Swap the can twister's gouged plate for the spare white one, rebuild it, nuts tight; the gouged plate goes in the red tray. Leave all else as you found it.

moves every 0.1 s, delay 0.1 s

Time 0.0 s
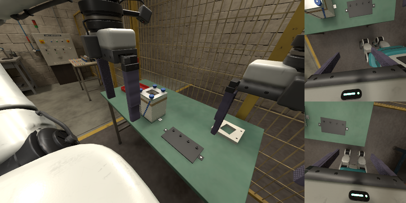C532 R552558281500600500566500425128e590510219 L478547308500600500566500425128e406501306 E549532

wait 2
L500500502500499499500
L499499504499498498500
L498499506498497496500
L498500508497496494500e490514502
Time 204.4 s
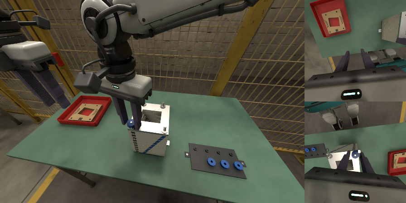C540 R483576300500600500406500533040e552491277 L425561309500600500599500483046e374518259 E501541

R500500501500451500500
R500501500500454500475
R500501500500471500500
R500500499500490500500
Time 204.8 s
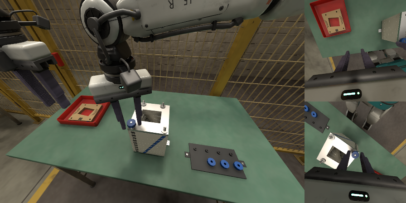C540 R483576300500600500408500461040e555497283 L425561309500600500599500483046e374518259 E501541

hold
R500500500
hold
R500500500500504500500
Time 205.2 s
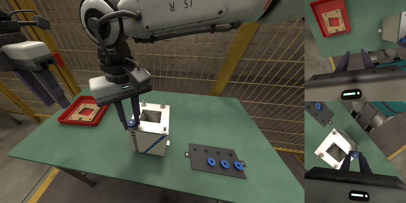C540 R483576300500600500412500453028e555498283 L425561309500600500599500483046e374518259 E501541

R500500500500523500500e498491493
R500500500500543500500
R500500500500552500500
R500500500500554500500
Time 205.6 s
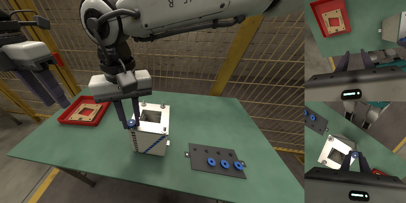C540 R483576300500600500401500485028e554495281 L425561309500600500599500483046e375518259 E501541

R500500500500554500500
R500500500500554500500e490484482
R500500500500554500500
R500500500500550500500
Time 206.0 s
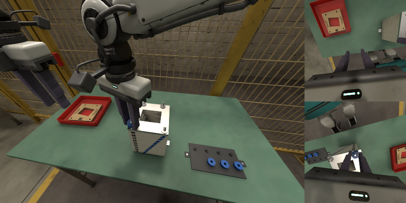C540 R483576300500600500421500561028e551488274 L425561309500600500599500483046e375518259 E501541

R500500500500531499500
R500500500500511499500
hold
hold
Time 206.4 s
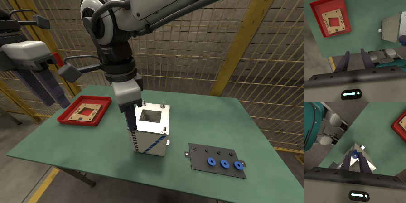C540 R483576300500600500459500591028e547485270 L425561309500600500599500483046e375518259 E501541

R500500500500500500514
hold
hold
hold
hold
